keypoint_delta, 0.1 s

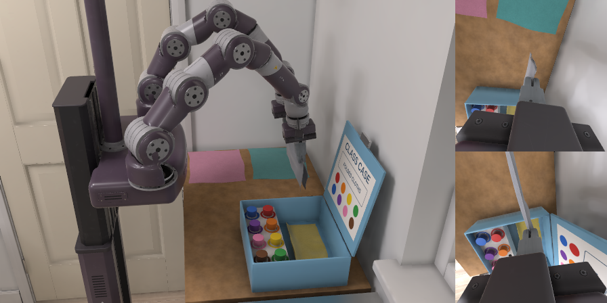R 225 762 1307, 14 99 1, 99 -14 9, 2. L 205 760 1481, 13 99 2, 99 -14 10, 2. Base. Camera 1009, 0 49 87, 100 1 0

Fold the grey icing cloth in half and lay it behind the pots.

R503500460510499500501500499 L502500459504499500513499501 B500500500
